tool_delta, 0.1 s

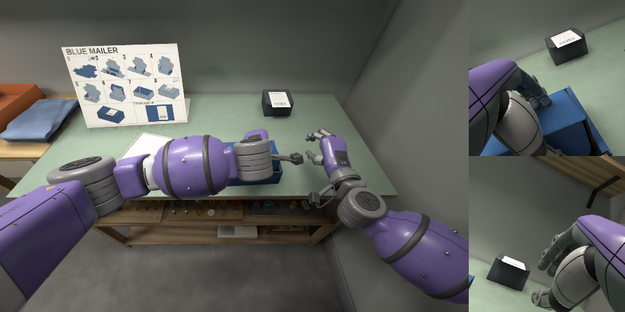R 228 397 373, -14 63 77, 10 -76 64, 25, tips 15 27 125, 23 67 126, 6 67 126, -10 40 66. L 91 419 357, 25 94 22, 7 21 -98, 68, tips 15 -3 125, 21 -82 126, 4 -89 126, -12 -88 122. Base. Head 0 50. Camera 518, 0 77 64, 100 0 0

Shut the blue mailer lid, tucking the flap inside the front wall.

R502524526501491487499t500500500r500500500 L500506502490500497526t501512499i500480499m500485499r500486499 B500500500
